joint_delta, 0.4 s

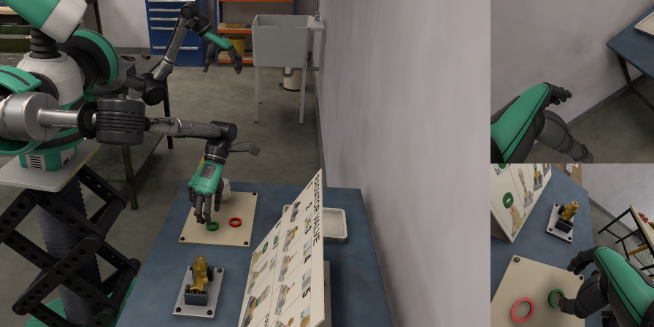R joints 101 14 -116 80 -85 103 -9, 471 -114 66, -1 -1 -100, -30 -95 1, 48, tips 15 15 124, 24 78 126, 7 79 125, -10 40 66, -22 39 60. L joints 31 47 25 118 54 -115 5, 420 424 299, 0 0 -100, -100 0 0, 96, tips 15 12 123, 21 -106 124, 4 -106 125, -13 -107 122, -28 -104 102. Torso joints 273. Base. Camera 666 -1027 726, -10 87 -48, 99 11 0

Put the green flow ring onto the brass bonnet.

R497483481540434459430501t500500500i500500500m500500500r500500500l500500500 B500500500
